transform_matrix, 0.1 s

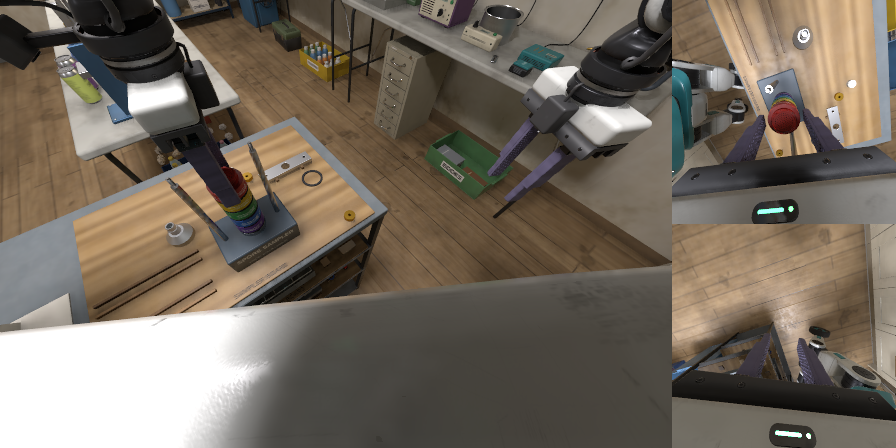R 378 -349 161, 0 0 -100, -100 -8 0, 50. L 393 148 207, 0 0 -100, 94 34 0, 70. Base. Head -6 60. Camera 136 -7 485, 49 -5 -87, -10 -99 0
right matrix: 0.082 -0.997 -0.003 0.378 -0.997 -0.082 -0.001 -0.349 0.001 0.003 -1.000 0.161; gripper: 0.050
left matrix: -0.344 0.939 0.001 0.393 0.939 0.344 0.004 0.148 0.003 0.002 -1.000 0.207; gripper: 0.070
base: 0.000 0.000 0.000
head: -0.101 1.051

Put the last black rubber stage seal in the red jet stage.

right matrix: 0.082 -0.997 -0.002 0.378 -0.997 -0.082 0.000 -0.350 0.000 0.002 -1.000 0.162
left matrix: -0.327 0.945 0.001 0.397 0.945 0.327 0.004 0.147 0.003 0.002 -1.000 0.234
